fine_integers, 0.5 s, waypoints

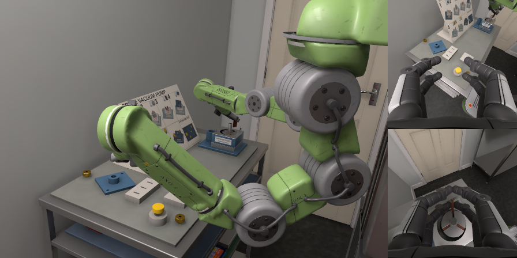R 477 -593 167, -37 -72 -58, -89 45 0, 0, tips 19 -6 146, 18 7 146, -18 9 146, -18 -9 146. L 457 201 301, 43 -71 -56, -84 -54 5, 43, tips 18 30 146, 18 -30 147, -18 -30 147, -18 30 147. Base. Camera 25 784 644, 41 -84 -36, -89 -46 5
47660,-59336,16655,11838,-19277,6054,0,1855,-568,14585,1842,714,14563,-1842,861,14610,-1842,-893,14626,45668,20053,30139,21297,-11259,11030,4334,1842,2978,14641,1842,-2956,14656,-1842,-2956,14656,-1842,2960,14656,0,0,0

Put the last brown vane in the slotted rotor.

47680,-59331,15258,11893,-19162,6084,0,1855,-390,14475,1842,334,14392,-1842,407,14422,-1842,-402,14429,45740,20073,30111,21289,-11259,11037,4359,1842,3000,14646,1842,-2988,14662,-1842,-2988,14662,-1842,2990,14662,2,-1,0
